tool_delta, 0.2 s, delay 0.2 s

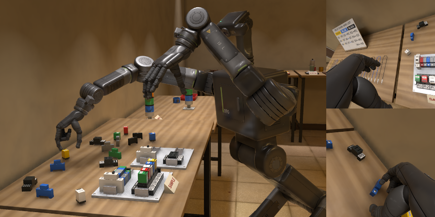R -369 407 1316, 6 98 -17, -95 1 -30, 31, tips 15 15 124, 15 79 126, 6 44 74, -10 40 66, -21 39 60. L 3 164 1033, 0 100 0, 92 0 40, 96, tips 15 12 123, 21 -106 124, 4 -106 125, -13 -107 122, -28 -104 102. Base. Camera 502, -1 20 98, 100 3 0

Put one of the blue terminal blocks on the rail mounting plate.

R487549523496501518500t500500500i500500499m500500500r500500500l500500500 L499500500 B500500500
